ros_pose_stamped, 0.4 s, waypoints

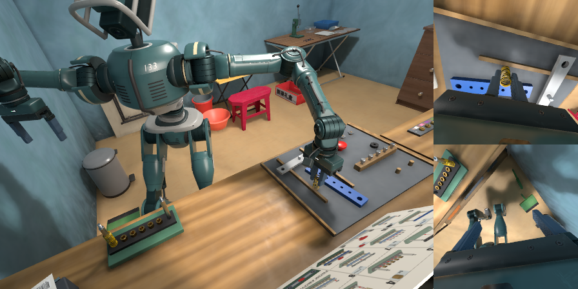R 329 -255 310, 0 0 -100, 0 -100 0, 110. L 304 593 52, 0 0 -100, -87 -49 0, 22. Base. Camera 826 359 623, -79 -13 -60, -7 99 -13
right_pose: {position: {x: 0.3293, y: -0.2547, z: 0.3100}, orientation: {x: 1.000, y: 0.000, z: 0.000, w: 0.000}}
right_gripper: {position: 0.1100}
left_pose: {position: {x: 0.3040, y: 0.5927, z: 0.0518}, orientation: {x: 0.864, y: -0.503, z: -0.001, w: 0.000}}
left_gripper: {position: 0.0215}
base: {forward: 0.0000, left: 0.0000, turn_left: 0.000}

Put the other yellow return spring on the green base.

left_pose: {position: {x: 0.3042, y: 0.5923, z: 0.0662}, orientation: {x: 0.865, y: -0.503, z: 0.000, w: 0.000}}
left_gripper: {position: 0.0127}
base: {forward: -0.0001, left: 0.0002, turn_left: 0.000}
